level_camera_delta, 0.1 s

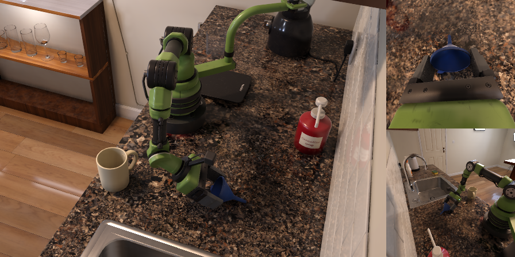R 83 841 687, 81 57 -10, -12 0 -99, 76. Camera 884, 2 68 74, 100 -3 0

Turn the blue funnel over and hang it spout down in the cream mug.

R489477501502498508498
